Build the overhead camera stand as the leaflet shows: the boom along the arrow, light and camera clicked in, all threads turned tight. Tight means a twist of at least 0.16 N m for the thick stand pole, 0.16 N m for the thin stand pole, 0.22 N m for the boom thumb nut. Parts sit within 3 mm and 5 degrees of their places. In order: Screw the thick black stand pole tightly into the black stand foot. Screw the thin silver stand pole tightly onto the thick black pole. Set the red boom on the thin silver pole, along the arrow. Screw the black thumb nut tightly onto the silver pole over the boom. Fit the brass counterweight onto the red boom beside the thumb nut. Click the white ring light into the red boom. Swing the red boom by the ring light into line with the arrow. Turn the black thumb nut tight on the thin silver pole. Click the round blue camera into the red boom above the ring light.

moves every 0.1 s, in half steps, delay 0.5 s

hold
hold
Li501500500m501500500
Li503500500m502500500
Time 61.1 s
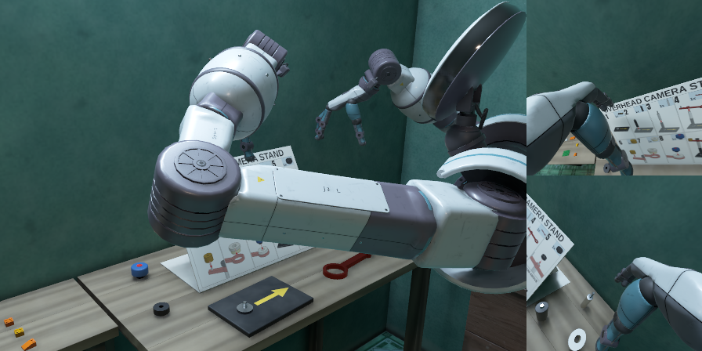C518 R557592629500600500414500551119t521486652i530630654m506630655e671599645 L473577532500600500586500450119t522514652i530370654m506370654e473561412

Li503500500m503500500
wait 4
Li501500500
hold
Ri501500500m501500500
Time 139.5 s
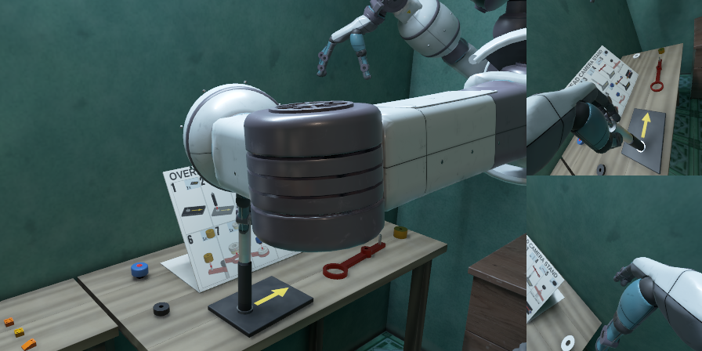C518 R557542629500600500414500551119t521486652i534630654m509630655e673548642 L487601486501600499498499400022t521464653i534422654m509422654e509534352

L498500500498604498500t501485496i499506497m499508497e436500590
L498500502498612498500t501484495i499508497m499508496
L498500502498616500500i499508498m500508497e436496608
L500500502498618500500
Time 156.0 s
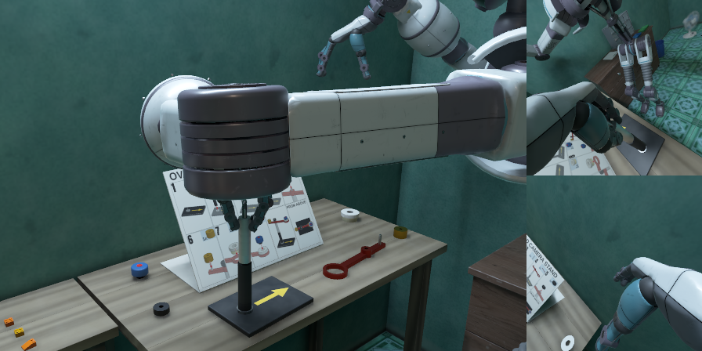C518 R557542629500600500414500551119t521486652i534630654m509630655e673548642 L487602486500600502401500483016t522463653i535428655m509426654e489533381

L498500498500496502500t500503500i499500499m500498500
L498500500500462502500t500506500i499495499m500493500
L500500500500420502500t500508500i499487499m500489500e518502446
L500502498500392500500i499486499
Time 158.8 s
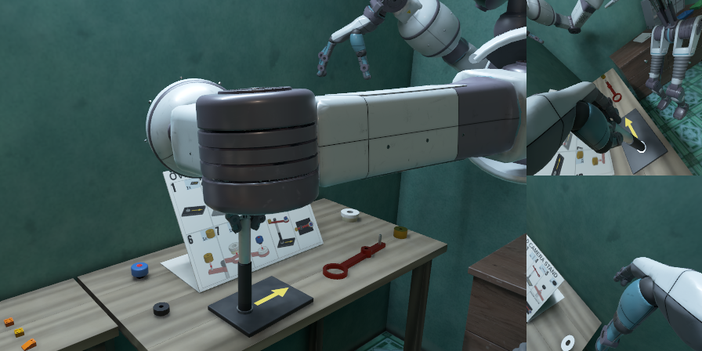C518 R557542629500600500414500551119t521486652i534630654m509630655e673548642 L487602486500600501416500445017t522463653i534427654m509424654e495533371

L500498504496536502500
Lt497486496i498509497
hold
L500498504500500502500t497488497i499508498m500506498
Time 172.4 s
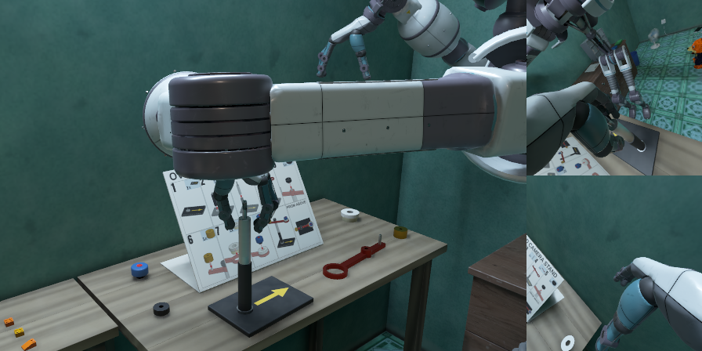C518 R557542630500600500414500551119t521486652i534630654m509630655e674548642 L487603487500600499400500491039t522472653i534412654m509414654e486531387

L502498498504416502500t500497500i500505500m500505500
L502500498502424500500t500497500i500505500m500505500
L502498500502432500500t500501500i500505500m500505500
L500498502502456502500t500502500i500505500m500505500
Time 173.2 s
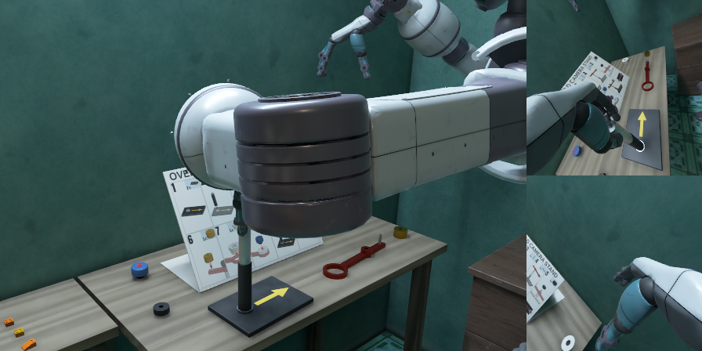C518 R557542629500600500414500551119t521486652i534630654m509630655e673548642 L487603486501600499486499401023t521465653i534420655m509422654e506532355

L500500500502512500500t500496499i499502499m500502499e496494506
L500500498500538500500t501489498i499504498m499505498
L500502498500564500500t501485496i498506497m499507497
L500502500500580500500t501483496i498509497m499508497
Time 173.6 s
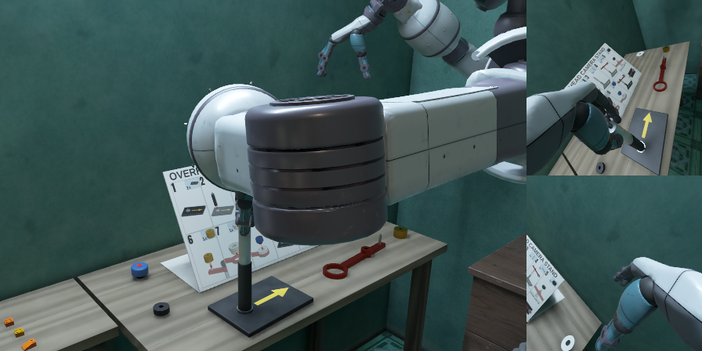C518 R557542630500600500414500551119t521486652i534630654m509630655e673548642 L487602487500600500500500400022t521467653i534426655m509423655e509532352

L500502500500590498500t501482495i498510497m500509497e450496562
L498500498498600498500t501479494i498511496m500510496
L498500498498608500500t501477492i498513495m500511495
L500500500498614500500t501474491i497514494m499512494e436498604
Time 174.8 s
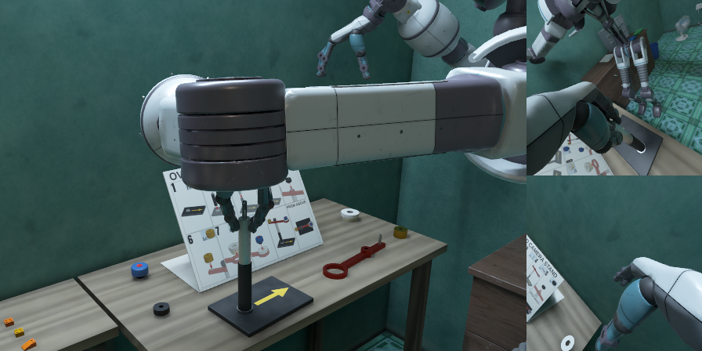C518 R557542630500600500414500551119t521486652i534630654m509630655e673548642 L487602486500600501402501479015t522462653i533428654m508425654e489532380

Lt500480494i498510496m500510496
Lt500478493i497512496m500512495
Lt500475491i497513495m500513494
L498500500500506500500t500478493i498511496m500511495
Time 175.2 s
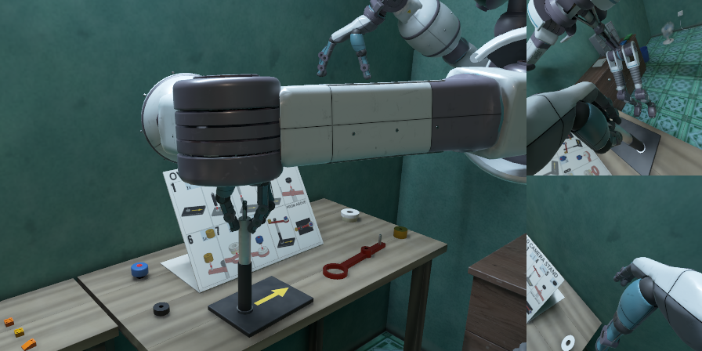C518 R557542629500600500414500551119t521486652i534630654m509630655e673548642 L487602486500600501400500498015t521462653i534429654m508425654e488531383

L498500500500542500500t500483495i498508497m499509496e488492532
L498500500500576500500
L498498502498562500500
Lt501480494i498510496m500511495
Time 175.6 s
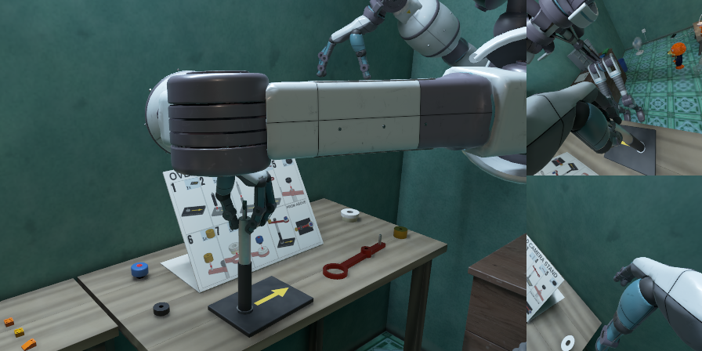C518 R557542629500600500414500551119t521486652i534630654m509630655e673548642 L487602486500600500402500518015t521462653i534429654m509425654e485531390

L500500500500504502500t501478493i498512496m500512495
Lt501475492i498513495m500514494
Lt501478493i498511496m500512495
Lt500486496i498507498m500508497
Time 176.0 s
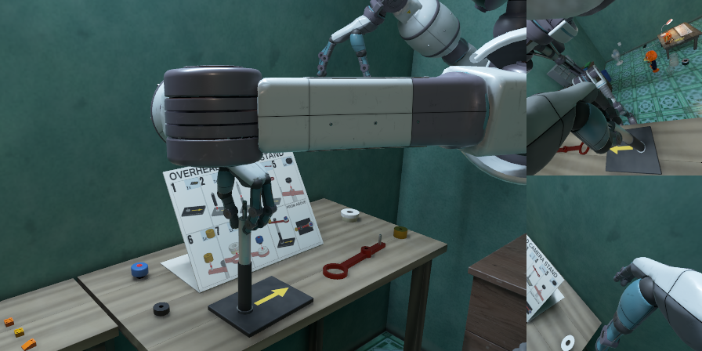C518 R557542630500600500414500551119t521486652i534630654m509630655e673548642 L487603486501600501413500549015t521462653i534429654m508425654e483530396

L498498500t500495499i499502499m499503499
Lt500501500i500499500m499500500
Lm500499500
hold
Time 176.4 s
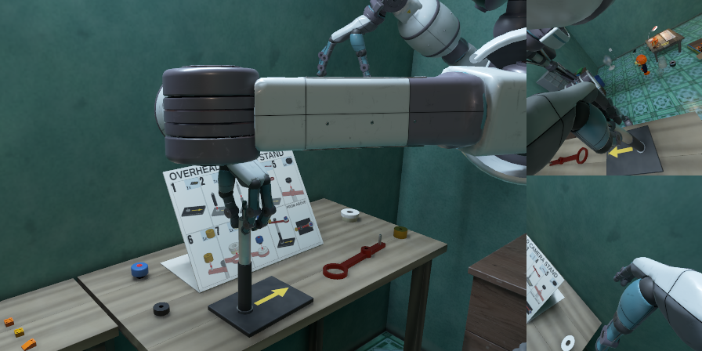C518 R557542629500600500414500551119t521486652i534630654m509630655e673548642 L487603486500600500415500553015t521462653i534429654m509425654e482531398

Lt500501500i500499500m500499500
L500500500t500503500i500497500m500498500
Lt500507500i500491499m500493499
Lt500508500i499485499m500490499
Lt501505500i499489500m500493500
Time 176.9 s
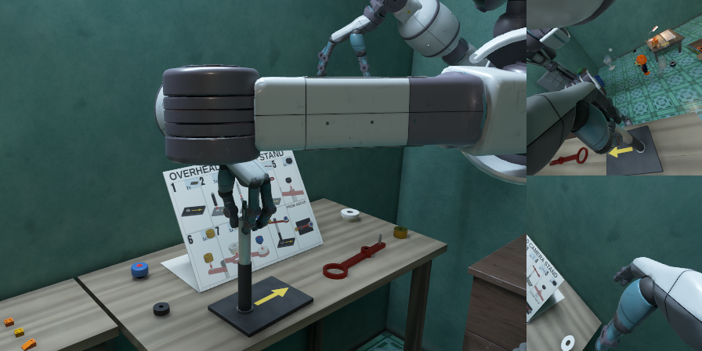C518 R557542629500600500414500551119t521486652i534630654m509630655e673548642 L487602486500600500415500553019t521464653i534427655m509423655e482530398

Lt501501501i499495501
hold
Lt500499500i500501500
hold
hold
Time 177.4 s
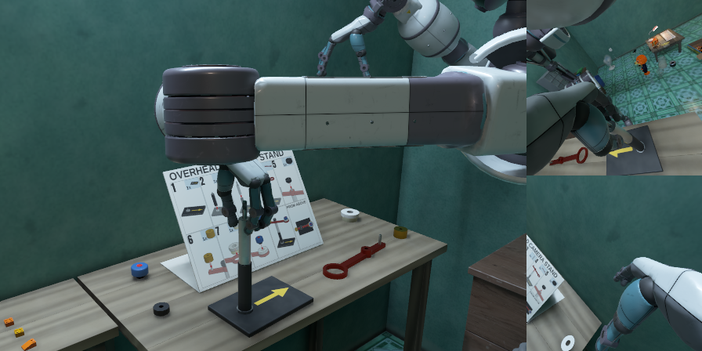C518 R557542629500600500414500551119t521486652i534630654m509630655e673548642 L487602486500600500415500553033t521470653i534418654m509416654e482530398

hold
L500500500500494500500
L500500502500456500500e510498470
L500502502500414500500
L500500500500390500500e532504416
L502502498502386500500
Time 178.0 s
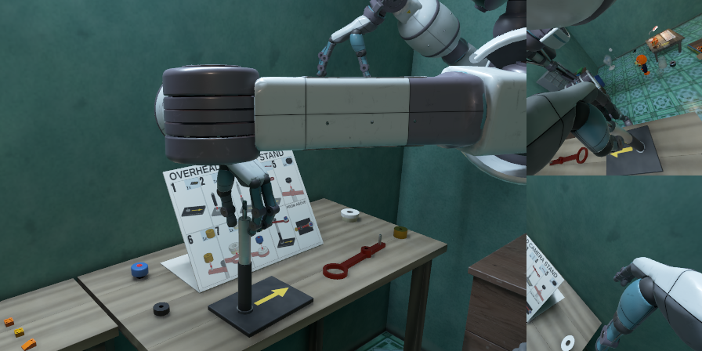C518 R557542629500600500414500551119t521486652i534630654m509630655e673548642 L487602486500600500415500553038t521471653i533414654m509413654e482530398

L502498500502386500500e550504396
L502498502502386500500t500499500i500501500m500501500
L500498502504388500500t500496500i500504500m500505500e564498394
L500500500504390502500
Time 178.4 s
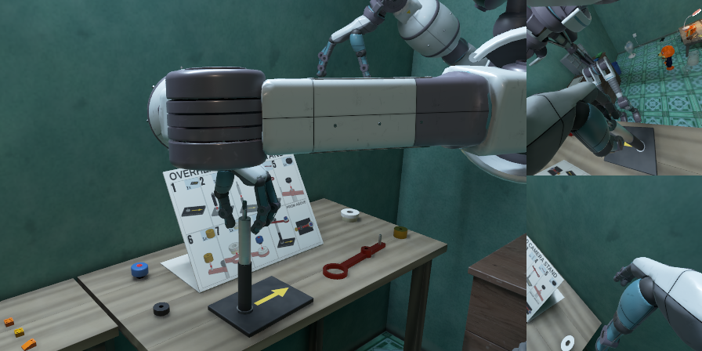C518 R557542630500600500414500551119t521486652i534630654m509630655e673548642 L487602487500600499401500517038t521471653i533414654m509413654e484531393

L500498500504400502500t500496500i500504500m500505500
L502500500504412500500t500496500i500504500m500505500
L502500500504422500500t500496500i500504500m500505500e544500448
L502498500504432502500t500496500i500505500m500505500
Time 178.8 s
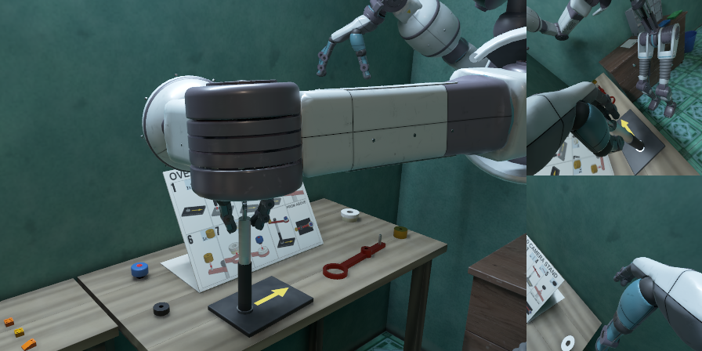C518 R557542629500600500414500551119t521486652i534630654m509630655e673548642 L487602487500600498419499441037t521471653i533414654m509413654e493532373

L502498502504458502500t500496500i500505500m500505500
L502498502502482502500t500501500i500505500m500505500
Li500505500m501500500
Li500505500
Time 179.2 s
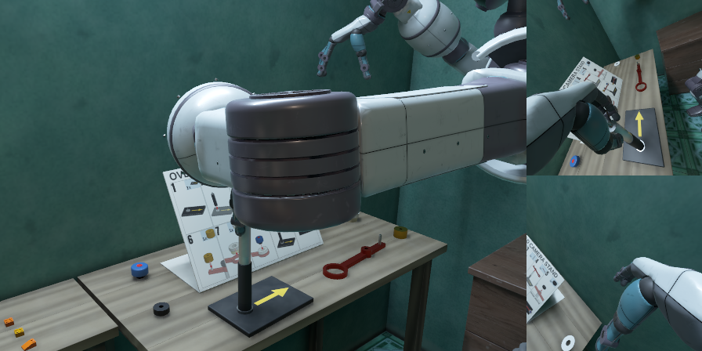C518 R557542629500600500414500551119t521486652i534630654m509630655e674548642 L487603486501600499474499403025t522465653i533420655m509420654e504532357

L500500500500506500500t501491498i500502499m500504498
L500500498500530500500t502482496i499505498m499508497
L500500498500556500500m499508497
L500500500500576498500t501482495i498507497m499509497e462494544
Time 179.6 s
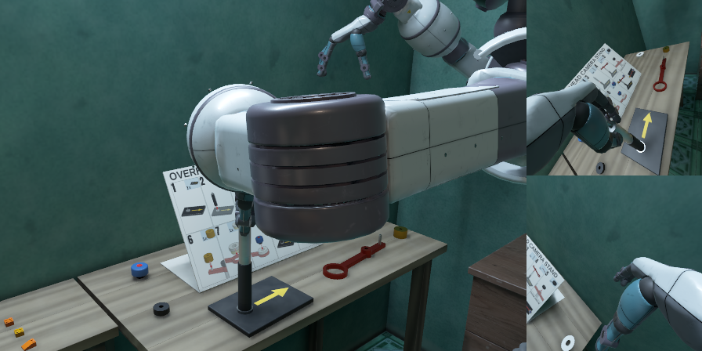C518 R557542629500600500414500551119t521486652i534630654m509630655e673548642 L487602487500600500500500400020t521465654i534425655m509425655e509532352

L500500500500586498500t501480494i498509497m500510496
L502500500500572498500t501477493i498511496m500512495
L502500500500538498500t501475491i498512495m499513494
L502500500498512500500t501472490i498513495m499514494
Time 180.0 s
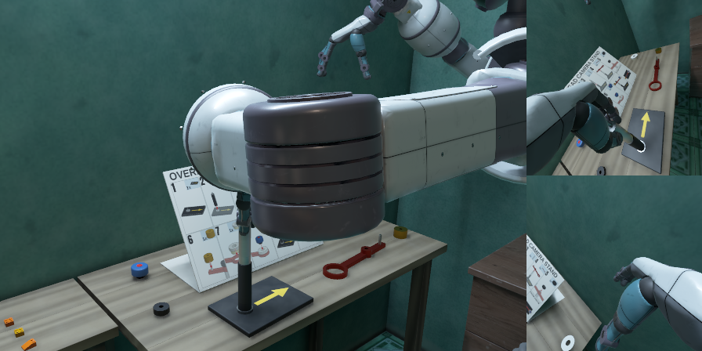C518 R557542629500600500414500551119t521486652i534630654m509630655e673548642 L487602486499600500487500401017t522463653i534427655m509425654e508532353

hold
Lt501475492i498511496m500513495
L500500500498522500500t501478493i498509497m499511495
L498500500498564500500t501475491i498511496m499513494e462494556
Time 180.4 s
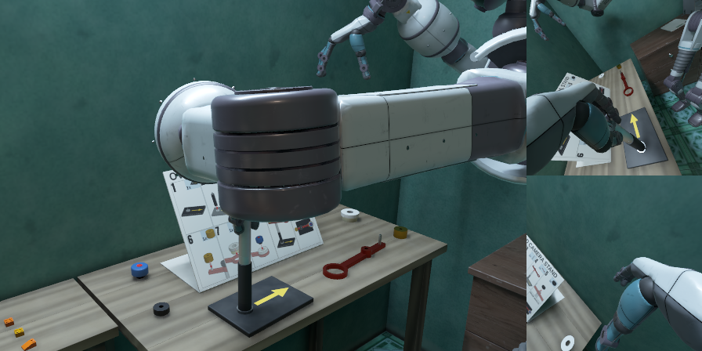C518 R557542630500600500414500551119t521486652i534630654m509630655e673548642 L487602486500600501440501420016t522462653i533427654m509426654e501532361

L498500500500572498500t501476492i498510496m499512494
L498500500500544498500t501475492i498511496
Lt500472490i498513495m500514494
hold
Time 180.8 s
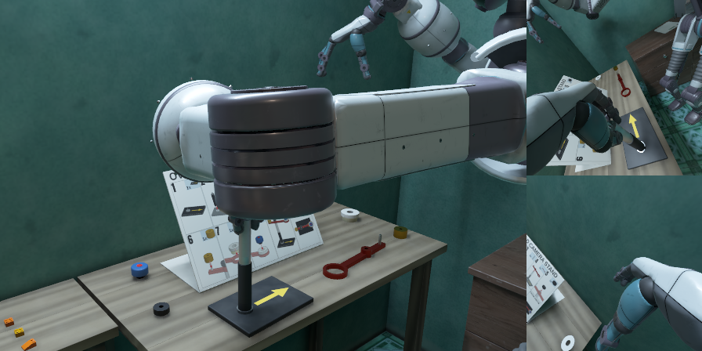C518 R557542629500600500414500551119t521486652i534630654m509630655e673548642 L487602486500600500437500422016t522462653i534427654m509425655e500532363

L500498500t500475492i498512496m499513495
Lt500474491m499514494
L500500500498506500500t500473490i497512495
L500500500498542500500t499479493i498509497m499512495
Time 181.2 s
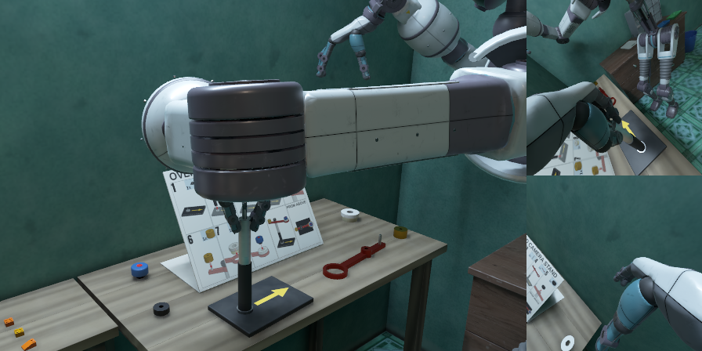C518 R557542630500600500414500551119t521486652i534630654m509630655e673548642 L487603486500600501413501451015t522462653i533427654m508425654e494531372

L498500500500574500500t499480493m499511495e462494572
L498500500500562500500t499477492i498511496m499512494
Lt498474491i498513495m500513494
L500498498t497473491i497514495
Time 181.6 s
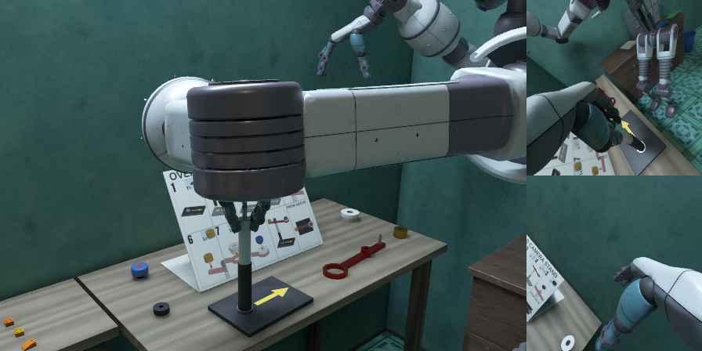C518 R557542629500600500414500551119t521486652i534630654m509630655e673548642 L487602486500600500413500451015t522462653i534427654m509425655e493531373

hold
L500498498498508500500t496474490
L500500500498544500500
L500500500498576500500e472494566
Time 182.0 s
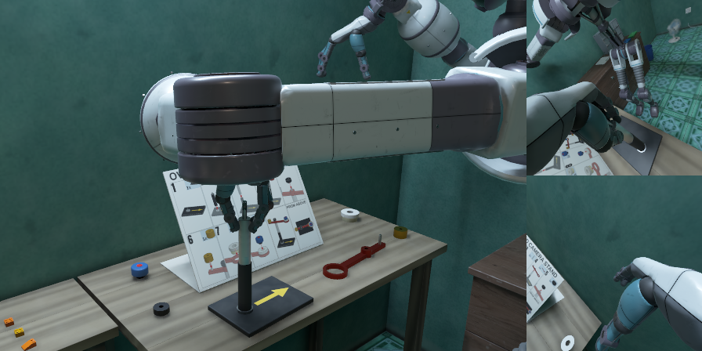C518 R557542630500600500414500551119t521486652i534630654m509630655e673548642 L487603486500600501401500486015t525461653i534426655m508426654e488531382

L498498500498562500500
L498498500498528502500t493474490
hold
hold
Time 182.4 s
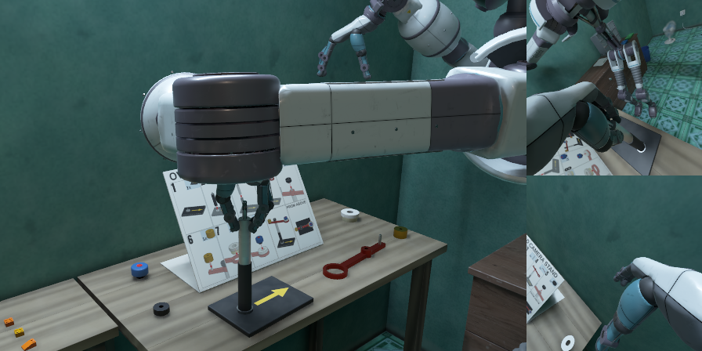C518 R557542629500600500414500551119t521486652i534630654m509630655e673548642 L487602486500600500400500490015t524461653i533426655m509426654e488531383

L498498500500544500500t491474490i498516494
L498498502500580500500e482492556
L500498502498566502500t489475490
L498498502498528502500
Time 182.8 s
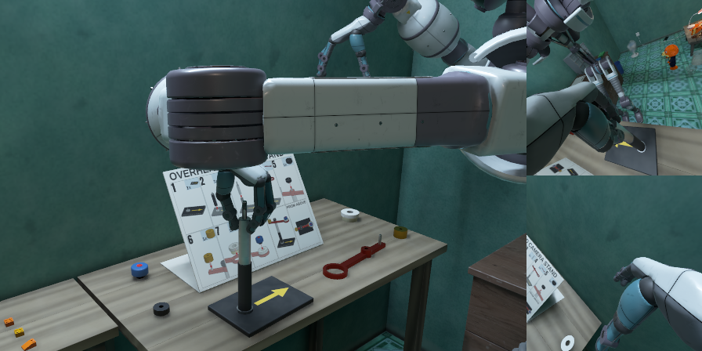C518 R557542630500600500414500551119t521486652i534630654m509630655e673548642 L487603487500600500403500524015t527461653i533425655m509427654e484530392

Lt483476490
L498498498
Lt493483495i498512496m500508496
Lt495494499i499504499m500503499
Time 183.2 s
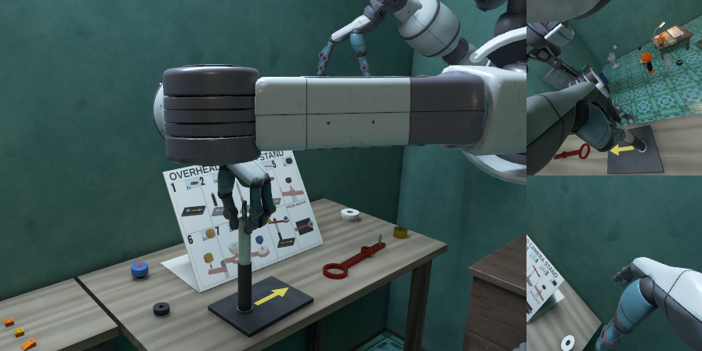C518 R557542629500600500414500551119t521486652i534630654m509630655e673548642 L487603487501600501416500554013t531459652i534425655m508427654e482530397

Lt500501500i500499500m500499500
hold
Lm500499500
Lt499501500i500500499m500499500
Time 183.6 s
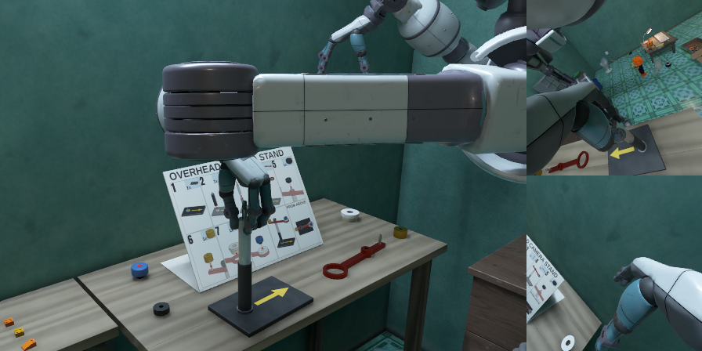C518 R557542629500600500414500551119t521486652i534630654m509630655e674548642 L487603487501600501419500558013t531459652i534425655m508428654e482530400

Lt499503500i500497500m500497500
Lt496507500i499492500m501490500
Lt494510500i499490500m501486499
Lt493507501i500493500m501490500
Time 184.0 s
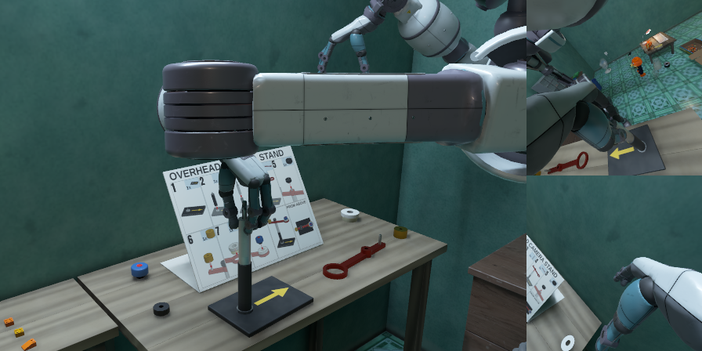C518 R557542630500600500414500551119t521486652i534630654m509630655e674548642 L487602487501600500419500559017t531462653i534423655m508426654e481530400

Lt495503500i500497500m501496500
Lt496500500m500501501
hold
Lm500501500
hold
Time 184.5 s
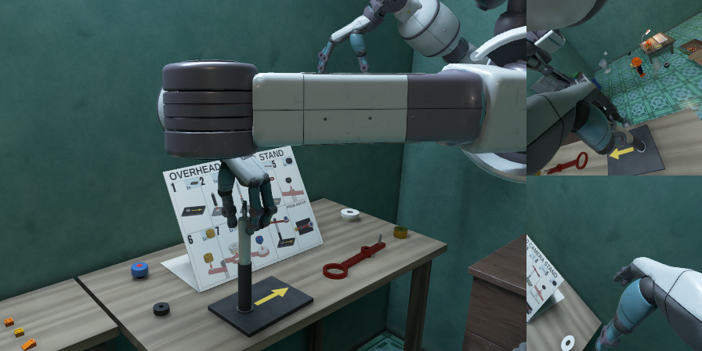C518 R557542629500600500414500551119t521486652i534630654m509630655e674548642 L487602487500600500419500559032t528468653i534416655m508416654e481529400

L500498500
hold
hold
L500496500t500502500i500498500m500498500
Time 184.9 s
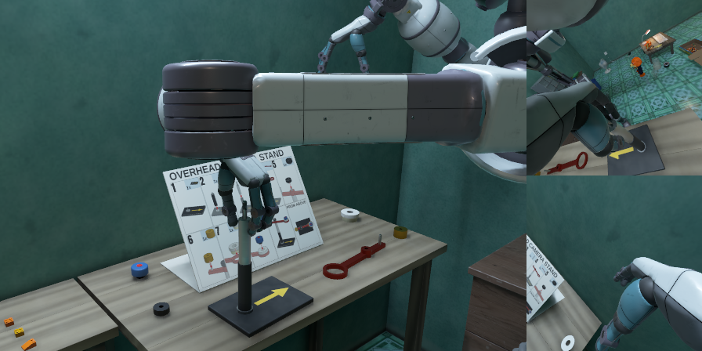C518 R557542629500600500414500551119t521486652i534630654m509630655e674548642 L487602487500600500419500559038t522471653i534413655m509413655e481529400

L500476500t500505500i500495500m500494500
L500450500t500508500i500492500m500492500
L500420500i500494500e504462494
L504404502e504454498
L520410518e500456512
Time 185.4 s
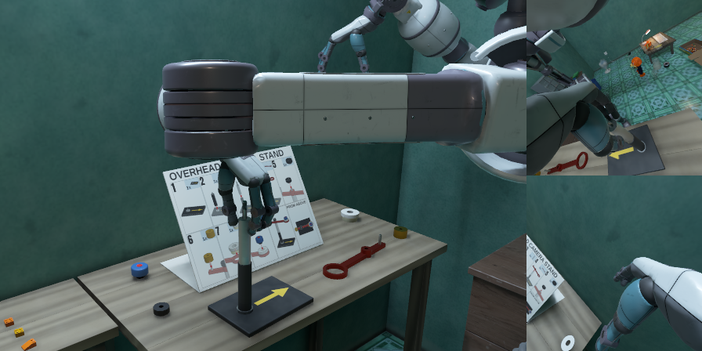C518 R557542629500600500414500551119t521486652i534630654m509630655e674548642 L487602487500600500419500559038t522471653i534413655m509413654e481529400

L540436536498502500500
L560474556
L572506570500504500500e484498568
L578530572e484504574
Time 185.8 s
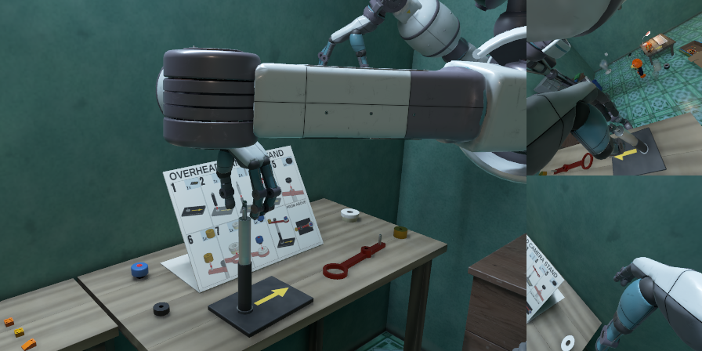C518 R557542629500600500414500551119t521486652i534630654m509630655e674548642 L487590487500600501419500559053t522478653i534405655m509406654e482526399

L578534570500504498500e486506580
L578538568e488512580
L578542568502504498500e490518582
L576546566e492524582
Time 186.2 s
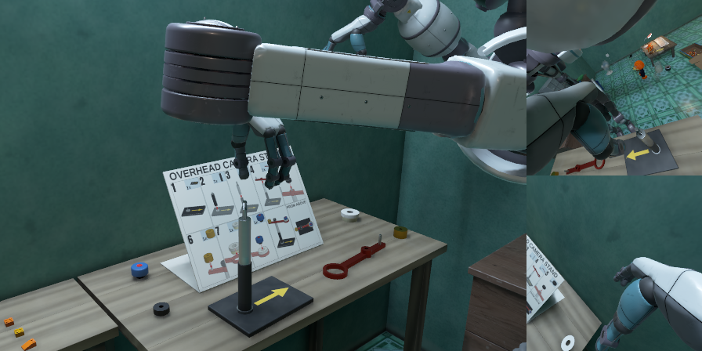C518 R557542629500600500414500551119t521486652i534630654m509630655e673548642 L496579495500600500420500560054t522479653i534405655m509405654e481519405

L574548568502504500500e496522588
L574550566e500526592
L574548568502504500500e504526594
L574552564502504498500e508534594
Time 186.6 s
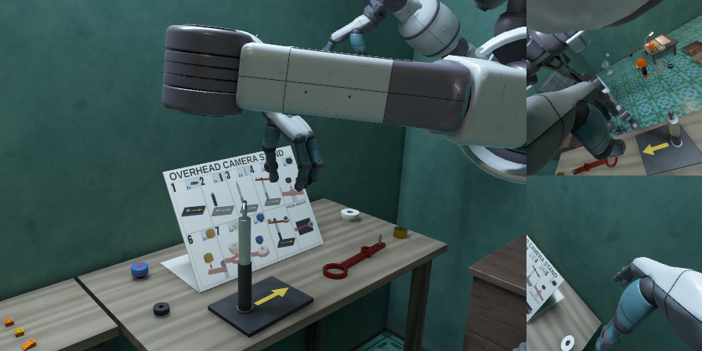C518 R557542629500600500414500551119t521486652i534630654m509630655e673548642 L512586509500600499421500562054t522479653i534405655m509405654e478520421

L572552566502504498500e512534594
L570556564e516534592
L572558564502504500500e518538588
L570558562e524540588
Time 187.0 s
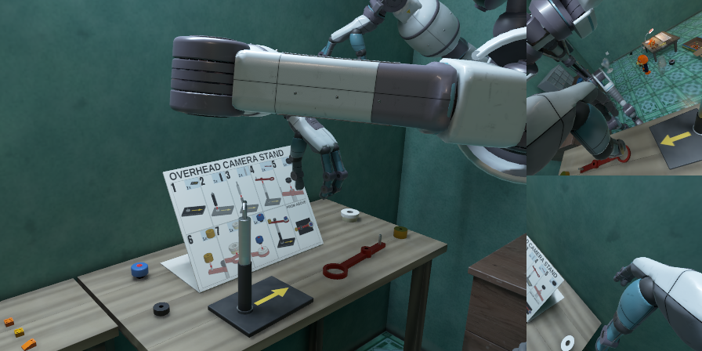C518 R557542630500600500414500551119t521486652i534630654m509630655e673548642 L527596523499600499423500564054t522479653i534405655m509405654e477524439

L570560562502504500500e528540588
L568562560e530542584
L566566558502504498500e534546580
L562570556e538548576
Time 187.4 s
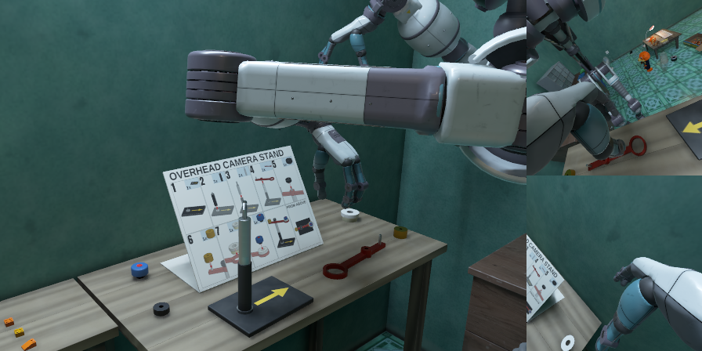C518 R557542629500600500414500551119t521486652i534630654m509630655e673548642 L542607537500600499425500566054t522479653i534405655m509405654e479531459

L556572552502502500500e540548570
L544570538502502500500e532546552
L528562524e524538532
L510546512
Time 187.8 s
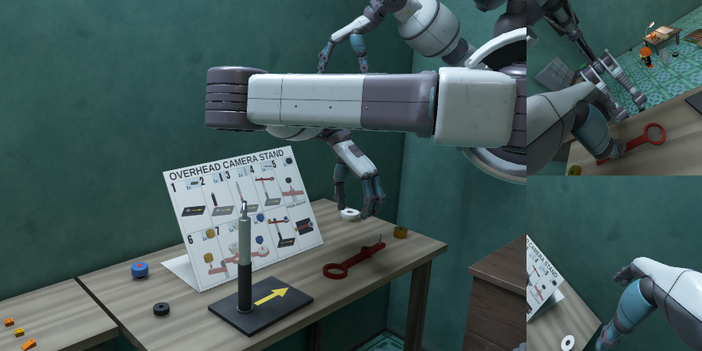C518 R557542629500600500414500551119t521486652i534630654m509630655e673548642 L556619549500600499426500568054t522479653i534405655m509405654e485539478

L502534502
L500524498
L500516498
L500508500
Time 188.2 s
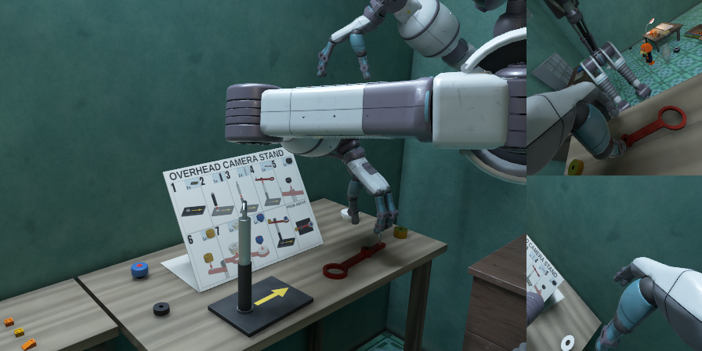C518 R557542630500600500414500551119t521486652i534630654m509630655e673548642 L567634559500600499428501569054t522479653i534405655m509405654e493549492

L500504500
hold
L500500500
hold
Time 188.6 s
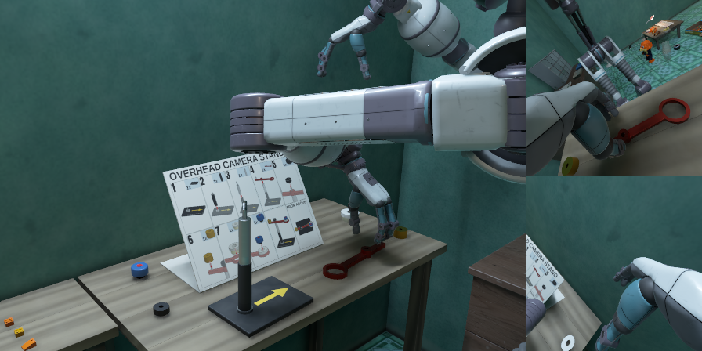C518 R557542629500600500414500551119t521486652i534630654m509630655e673548642 L568640560500600500428500569054t522479653i534405655m509405654e495554494

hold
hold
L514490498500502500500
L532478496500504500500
